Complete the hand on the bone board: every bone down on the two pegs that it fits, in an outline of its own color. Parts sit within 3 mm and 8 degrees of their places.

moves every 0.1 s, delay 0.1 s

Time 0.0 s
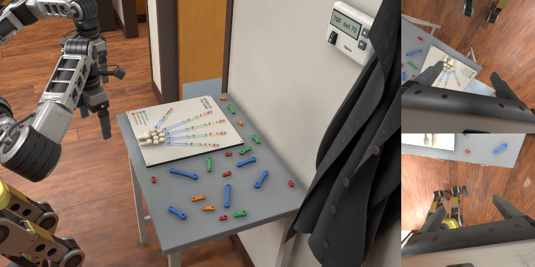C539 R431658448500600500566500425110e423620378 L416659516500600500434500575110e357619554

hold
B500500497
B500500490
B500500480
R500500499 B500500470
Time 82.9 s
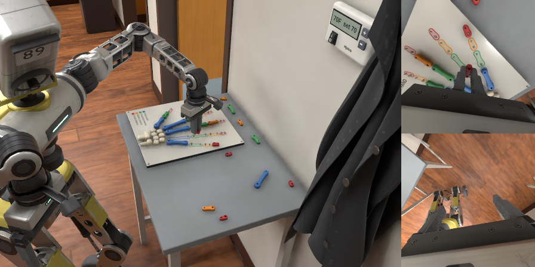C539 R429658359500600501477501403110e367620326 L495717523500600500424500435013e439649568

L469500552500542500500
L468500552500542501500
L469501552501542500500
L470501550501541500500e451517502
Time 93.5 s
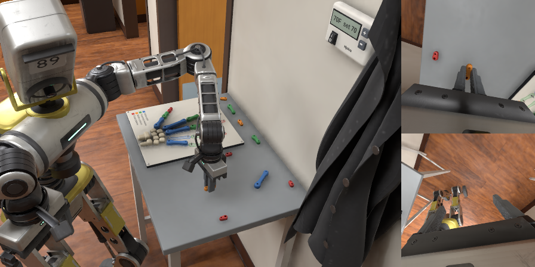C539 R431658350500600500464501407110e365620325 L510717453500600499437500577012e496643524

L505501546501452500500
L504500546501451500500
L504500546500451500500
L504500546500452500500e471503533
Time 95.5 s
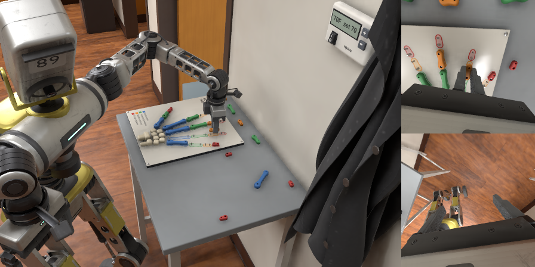C539 R431658350500600500464500407110e365620325 L515722525500600501518501402012e455653562

hold
L500500499
L499502499
L499503499
L499505500
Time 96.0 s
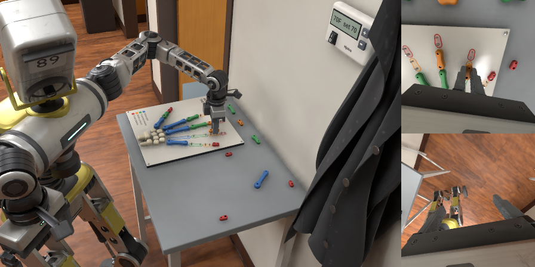C539 R431658350500600500464500407110e365620325 L515723525500600501517501402012e455653562

L500506500
L500506500499500500500
L500505500
L499504500
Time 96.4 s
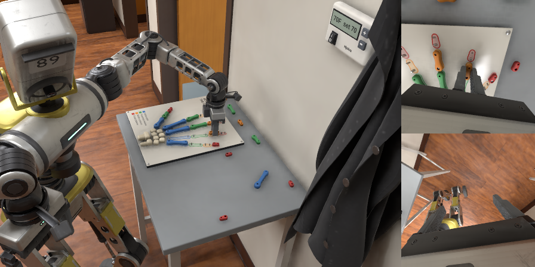C539 R431658350500600500464500407110e365620325 L515725525500600500517500401012e455653562

L500503500
hold
hold
L500501500500500500510
hold
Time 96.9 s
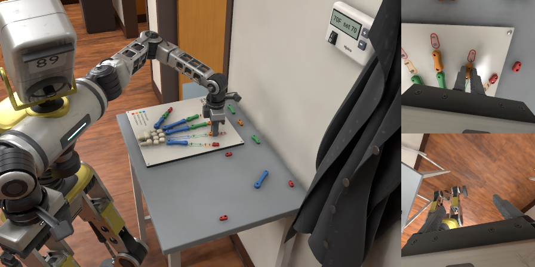C539 R431658350500600500464500407110e365620325 L515725525500600500517500401012e455653561

hold
hold
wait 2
L500490500
L501480499
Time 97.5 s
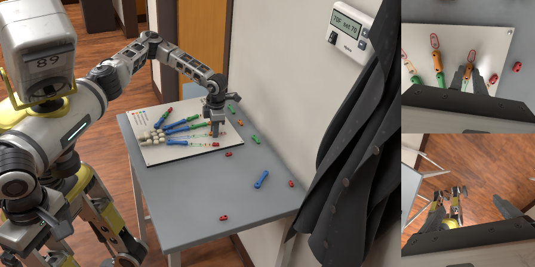C539 R431658350500600500464500407110e365620325 L515725525500600500517500401022e455653562

L503480494500499500500
L506486486500498500500
L514491470500496500500
L521496456500494500504e541488480
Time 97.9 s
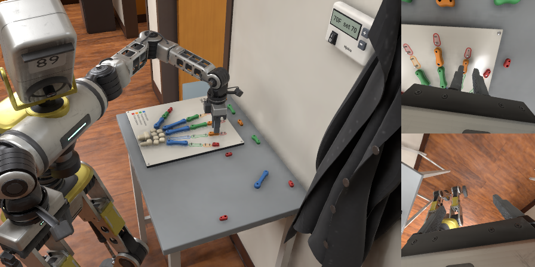C539 R431658350500600500464500407110e365620325 L517718520500600500520500402022e460652560

Re500498500 L523501452500493500500e545485474
L520505457500493500500
L514506471
L506509485500498500500
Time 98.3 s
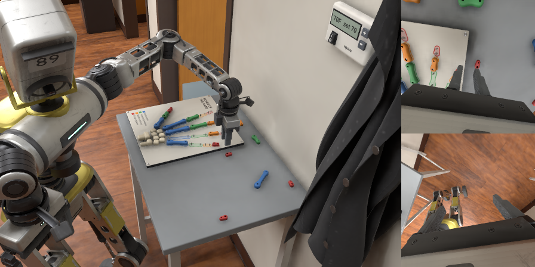C539 R431659349500600500464500407110e365619325 L527718501500600500529500404026e477647549

L502508495
L501506499
hold
hold
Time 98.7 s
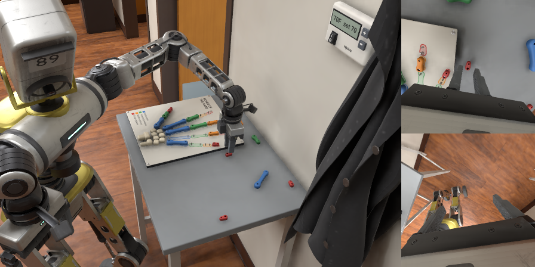C539 R431658350500600500464500407110e365619325 L528722499500600500530500405026e478647548

hold
L500507500
L500513500
L500515500
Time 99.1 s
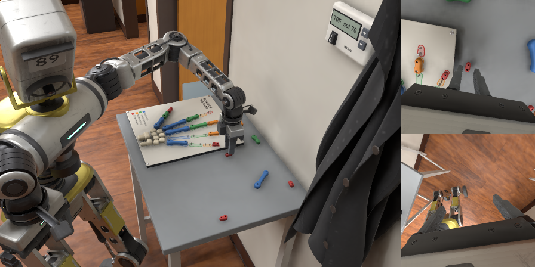C539 R431658350500600500464500407110e365619325 L528724499500600500530500405026e479648547

L500514500
L500509500
L500504500
hold
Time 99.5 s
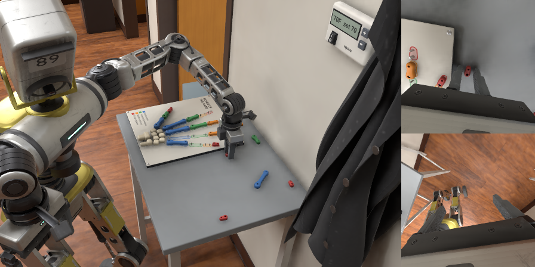C539 R431658350500600500464500407110e365619325 L528728499500600500530500405026e480649547

hold
L500500500500500500474
hold
hold
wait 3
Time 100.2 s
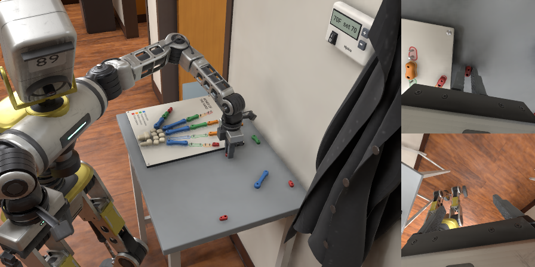C539 R431658350500600500464500407110e365619325 L528728499500600500530500405013e480649547

hold
hold
L500487500
L500475501
L499474506500501500500
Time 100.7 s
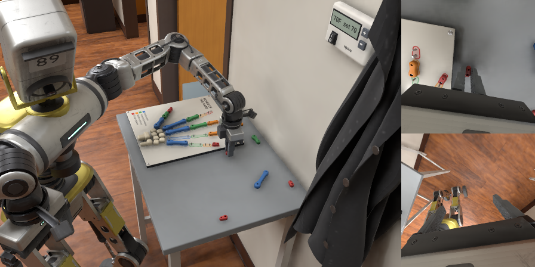C539 R431658350500600500464500407110e365619325 L528723499500600500530500405013e478648548

L498481515500502500500
L495489532500504500500
L493494547500506500500
L493500551500507500500
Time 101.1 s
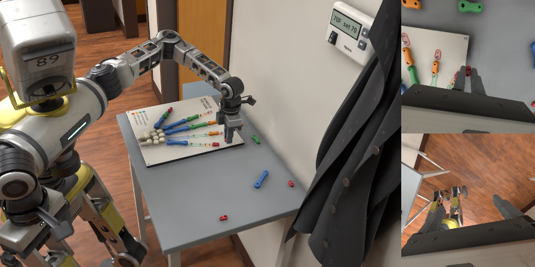C539 R431658350500600500464500407110e365619325 L526717512500600500524500403013e469649555

L494505546500506500500
L496508530500504500500
L497509516501502500500
L499508506501501500500
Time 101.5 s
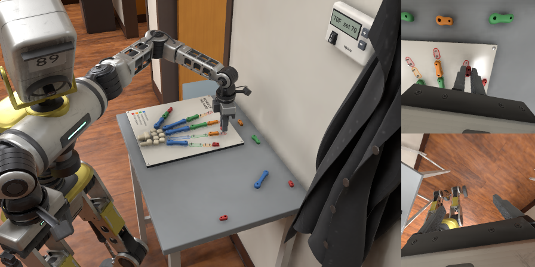C539 R431658350500600500464500407110e365619325 L523720526500600500518500402013e461651559

L500506501
hold
L500501500
hold
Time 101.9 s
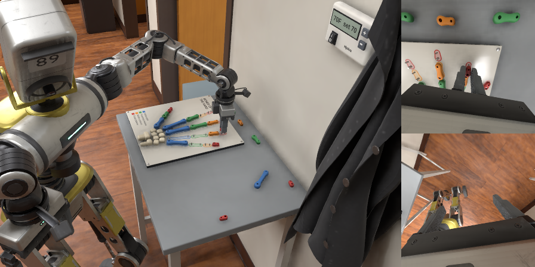C539 R431658350500600500464500407110e365619325 L523722526500600500517500402013e461651559

hold
L500501500500501500500
L500503500500502501500
L500504500500502501500
L500505500500501500500
L500505500
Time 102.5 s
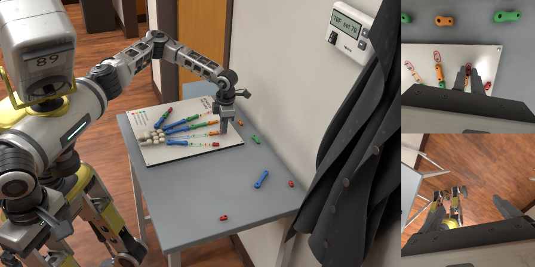C539 R431658350500600500464500407110e365619325 L523723526500600500515500401013e461651559

L500505499
L501506500
L500505500
hold
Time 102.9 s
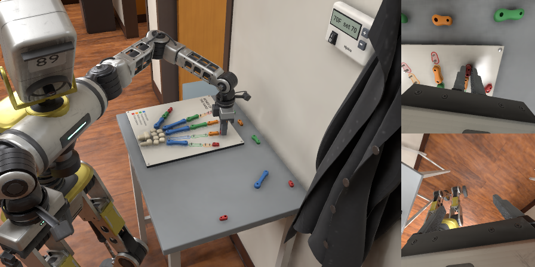C539 R431658350500600500464500407110e365619325 L524725526500600500515500401013e462651559

L500501500
hold
hold
L500501500500500500510
L500501500500500500508
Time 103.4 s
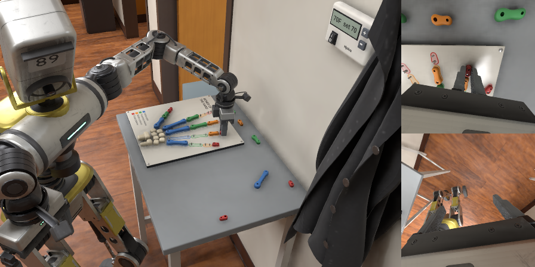C539 R431658350500600500464500407110e365619325 L524726526500600500515500401013e462651559

hold
hold
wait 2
L500490500
L501481500
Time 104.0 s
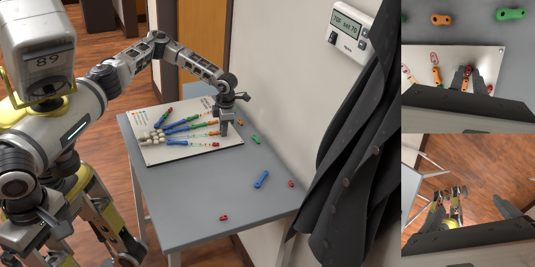C539 R431658350500600500464500407110e365619325 L523725526500600500515500401021e462651559

L502481496501503500500
L506485489501507500500
L515491475503516501500
L524496463504524501500e539489475
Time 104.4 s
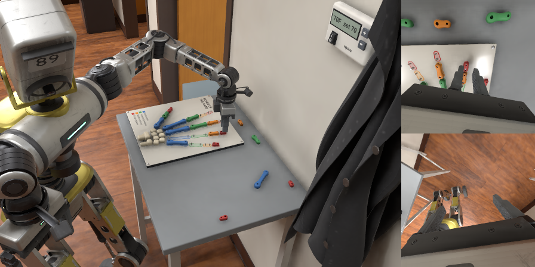C539 R431658350500600500464500407110e365619325 L526718523500600501507501400021e466650556

L530498454505530500500e546486466
L534499450506533499500e546488460
L537499449506534498500e544490454
L539500450505534498500
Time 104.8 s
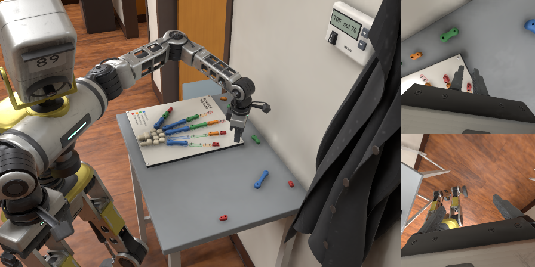C539 R431658350500600500464500407110e365619325 L539717503502600509462510408021e486645539

L542500451505534497500
L545500451505534496500
L547500452504534495500
L548500453503533495500
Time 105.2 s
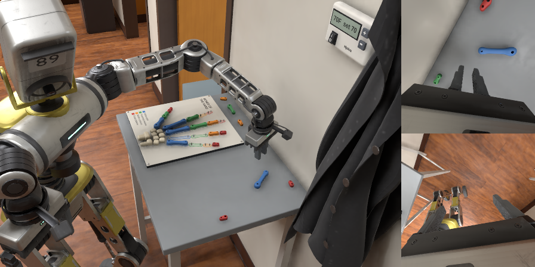C539 R431658350500600500464500407110e365619325 L558717481512598514422518440021e500645516

L543502460503528495500
L535504469502523496500
L522506481501515497500
L511508491500507498500
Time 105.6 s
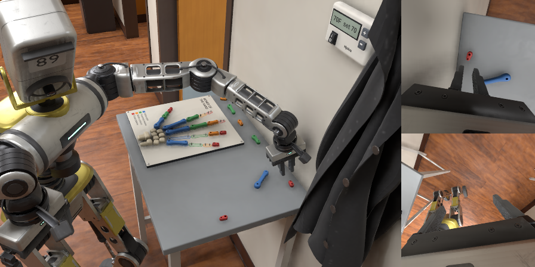C539 R431658349500600500464500407110e365619325 L575718465522597510406524475021e504650497

L505507498
L502506500
hold
hold
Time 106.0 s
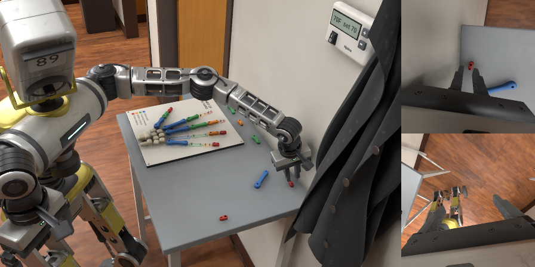C539 R431658350500600500464500407110e365619325 L577721464524597510406525479021e504652495

hold
hold
L500506501
L500513501
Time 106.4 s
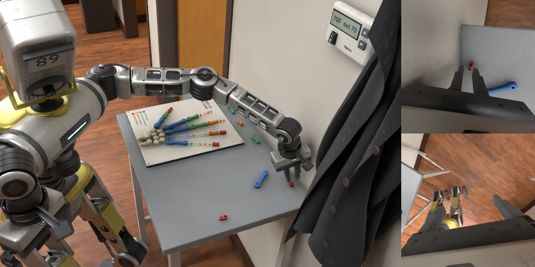C539 R431658350500600500464500407110e365619325 L577722464524597509406526478021e504653495

L500516500
L500513500
L500508500
L500504500
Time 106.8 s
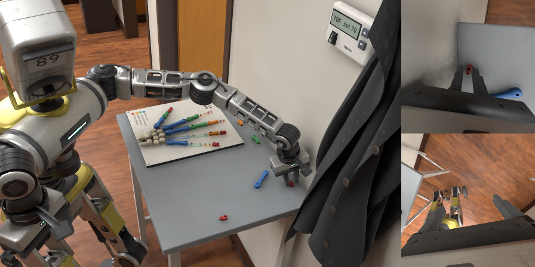C539 R431658350500600500464500407110e365619325 L577727464524597510406525478021e504656494

hold
hold
L500500499500501500479
hold
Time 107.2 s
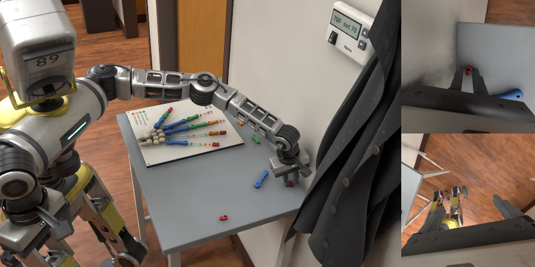C539 R431658350500600500464500407110e365619325 L577727464524597509406526479013e504656494

L499501500500500500500
hold
hold
hold
L500488500
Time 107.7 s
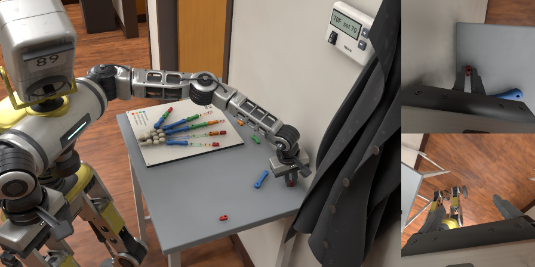C539 R431658350500600500464500407110e365619325 L577728464524597509406526479013e504656494

L500476501
L496475504500502500500
L489482510500506501500
L477489522500512503500e492482544
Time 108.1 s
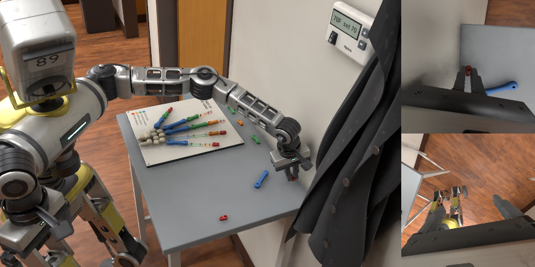C539 R431658349500600500464500407110e365619325 L576719465524597509405526481013e503650501

L465494533500518504500
L456498542500523505500
L453500547500526506500
L453501551500528506500
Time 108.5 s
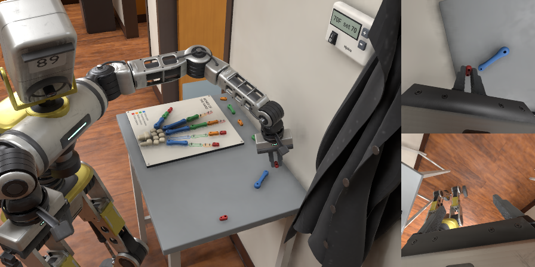C539 R431658350500600500464500407110e365620325 L560717480521598502403521510013e494645529

L455501552501528506500
L459501554502528505500
L464500556503528505500
L468500559504528505500
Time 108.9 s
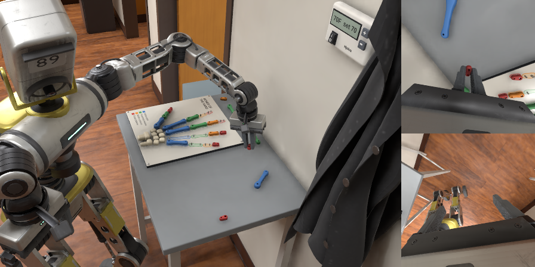C539 R431658350500600501464501407110e365620325 L541717503514599497414513549013e476648550

L471500560504528505500
L475501561504527504500
L478501560504526503500
L482503553504523503500
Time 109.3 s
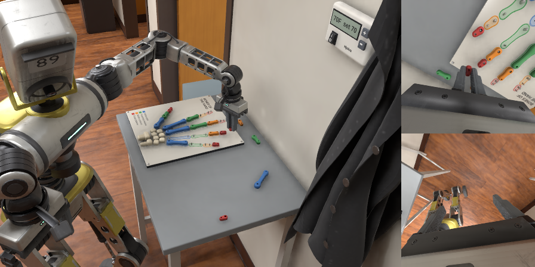C539 R431658350500600500464501407110e365620325 L529717529506600498440505580013e458652560

L487504543504520502500
L492507528503513501500
L496509514502506501500
L499508506501502500500
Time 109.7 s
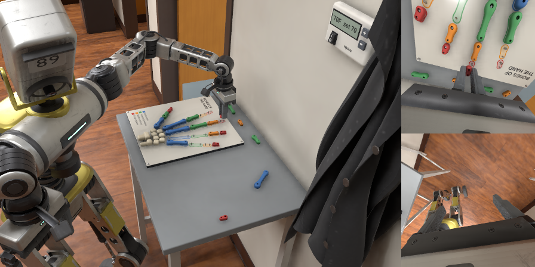C539 R431658350500600500464500407110e365620325 L523719545504600501462500592013e452653562

L501506501500501500500
hold
L500501499
hold
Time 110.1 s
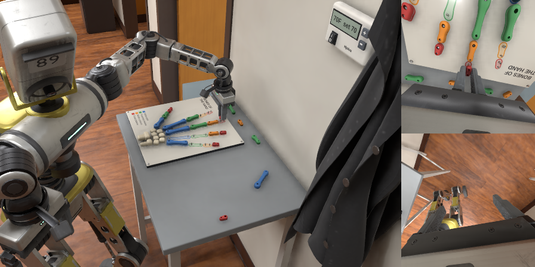C539 R431658350500600500464500407110e365620325 L523721546503600501463500593013e453653562

hold
hold
L500501500500503500500
L501502499500505500500
L501504499500504500500
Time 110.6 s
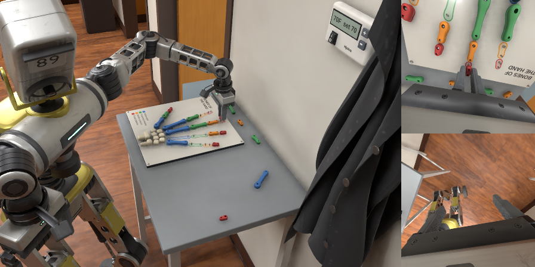C539 R431658350500600500464500407110e365620325 L523722546504600501466500594013e453653562

L500505500
L499506500
L500506500
L500506500
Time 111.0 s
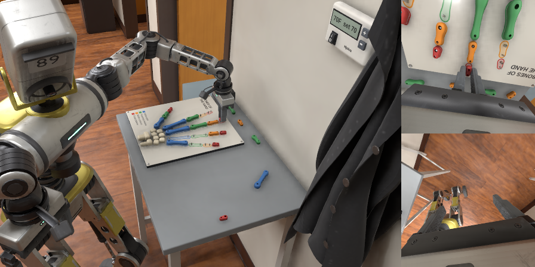C539 R431658350500600500464500407110e365620325 L523724545504600501468500595013e453653562

hold
L500501500
hold
hold
L500501500500500500510
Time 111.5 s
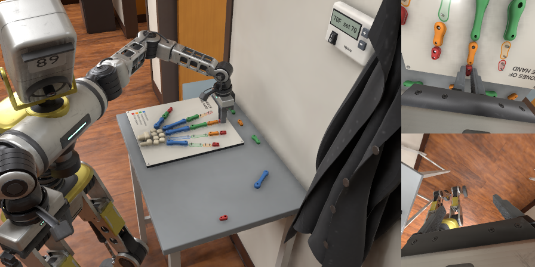C539 R431658350500600500464500407110e365620325 L523725545504600501468500595013e453653562

L500501500500500500508
hold
hold
hold
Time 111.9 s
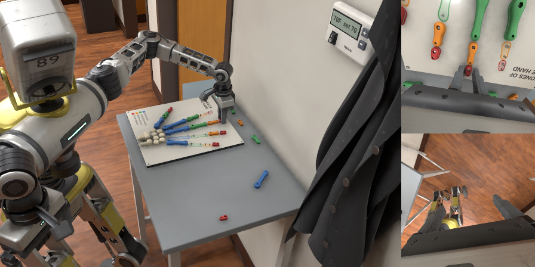C539 R431658350500600500464500407110e365620325 L523725545503600501468500595021e454653562

hold
L500490500
L500482500500499500500
L499481500500496500500
L499486498499491500500
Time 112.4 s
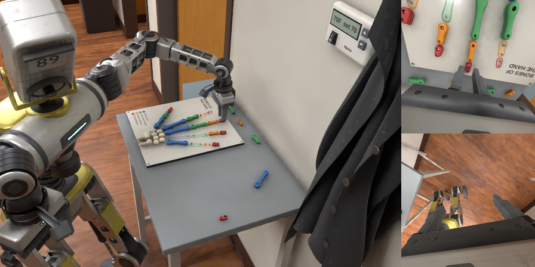C539 R431658350500600500464500407110e365620325 L523719545504600501465500594021e452653563

L498492495498480500500e497504500
L497496494498469500503
L499498494498462499500
L504500494497458498500
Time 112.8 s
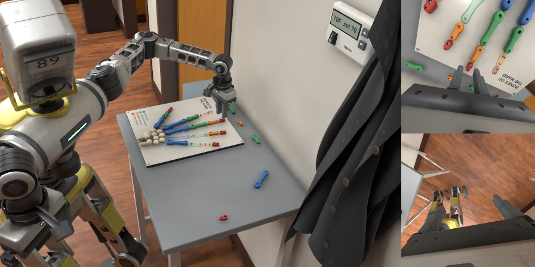C539 R431658350500600500464500407110e365620325 L523717543504600500430503572024e451654563

L511500497497456498500
L518500501498456498500
L526500504498456498500
L531500506499457497500
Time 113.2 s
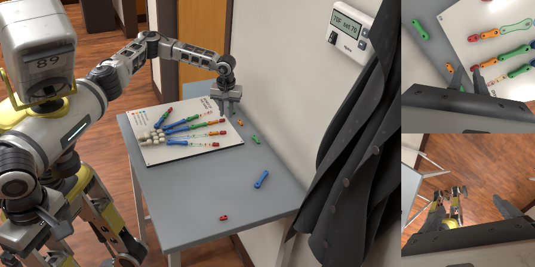C539 R431658350500600500464500407110e365620325 L530717543507600500401507513024e457653561

L530502506499463497500
L526505506500471498500e522494489
L517507505500482499500e516494491
L509508502500491499500e508497496
